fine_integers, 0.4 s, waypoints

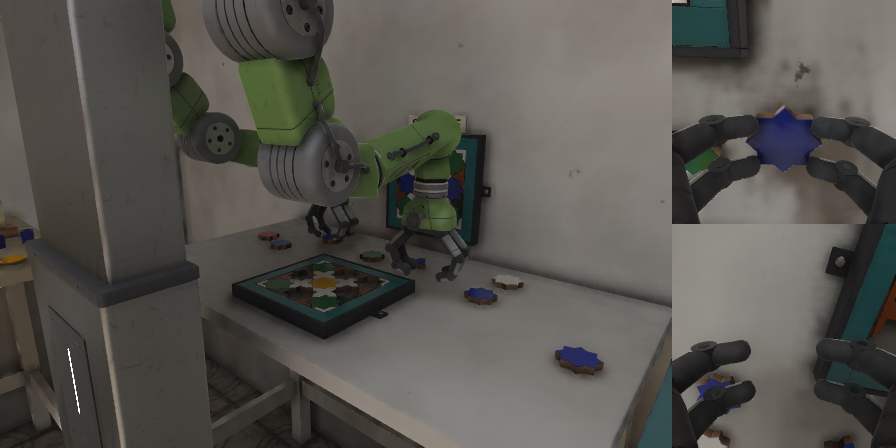R 367 -181 59, -1 1 -100, -24 97 1, 47, tips 18 -31 130, 18 31 130, -18 31 131, -18 -31 131. L 470 161 42, 1 0 -100, 0 100 0, 38, tips 18 27 130, 18 -27 130, -18 -26 130, -18 26 130. Base. Camera -310 -590 362, 70 66 -25, 68 -73 -1
36680,-18146,5928,3754,-31143,-100,4686,1844,-3149,13045,1842,3138,13038,-1842,3143,13060,-1842,-3143,13053,46979,16076,4231,-75,31346,-20,3758,1842,2702,13012,1842,-2656,12997,-1842,-2647,13014,-1842,2636,13024,0,0,0

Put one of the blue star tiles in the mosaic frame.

43751,-23456,4630,5576,-30947,17,4706,1844,-3085,13050,1842,3167,13034,-1842,3157,13054,-1842,-3173,13050,38253,11507,5902,75,31424,2,2284,1842,1951,12720,1842,-1451,12503,-1842,-1396,12515,-1842,1386,12526,1,-1,0
